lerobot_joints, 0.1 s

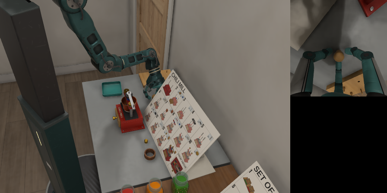R joints 7 13 70 -40 -85 -86, 437 -115 24, 0 0 -100, 13 99 0, 39, tips 0 -28 153, 24 14 153, -24 14 152. Torso joints 828. Base. Camera -379 -867 1025, 52 53 -67, 73 -68 3
{"j1.pos": 6.9, "j2.pos": 13.2, "j3.pos": 70.4, "j4.pos": -40.1, "j5.pos": -85.4, "j6.pos": -85.7, "grip.pos": 26, "thumb_x.pos": 0.0, "thumb_y.pos": -27.8, "thumb_z.pos": 152.9, "index_x.pos": 24.3, "index_y.pos": 14.0, "index_z.pos": 152.8, "middle_x.pos": -24.1, "middle_y.pos": 13.9, "middle_z.pos": 152.3, "t1.pos": 828.5, "forward.pos": 0.0, "left.pos": 0.0, "turn_left.pos": 0.0}

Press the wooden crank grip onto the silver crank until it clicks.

{"j1.pos": 6.9, "j2.pos": 13.2, "j3.pos": 70.5, "j4.pos": -40.2, "j5.pos": -85.3, "j6.pos": -85.7, "grip.pos": 27, "thumb_x.pos": 0.0, "thumb_y.pos": -27.8, "thumb_z.pos": 152.8, "index_x.pos": 24.8, "index_y.pos": 14.3, "index_z.pos": 152.8, "middle_x.pos": -23.8, "middle_y.pos": 13.9, "middle_z.pos": 152.4, "t1.pos": 828.5, "forward.pos": 0.3, "left.pos": 0.0, "turn_left.pos": 0.0}
